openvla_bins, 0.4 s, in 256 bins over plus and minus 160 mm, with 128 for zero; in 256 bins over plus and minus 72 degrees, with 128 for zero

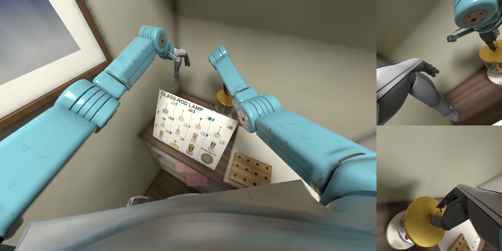R 224 -181 675, 0 58 82, 99 -13 9, 10, tips 15 29 124, 15 62 125, 6 45 63. L -29 -259 603, 10 47 88, -46 80 -38, 96, tips 15 12 123, 21 -106 124, 4 -106 125. Base. Camera 702, 0 -57 -82

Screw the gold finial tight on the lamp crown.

128 128 128 128 128 128 0 128 125 129 127 131 130 128 128 128 128 128 128 128 128 128 255 128 128 128 128 128 128 128 128 128 128 128 128
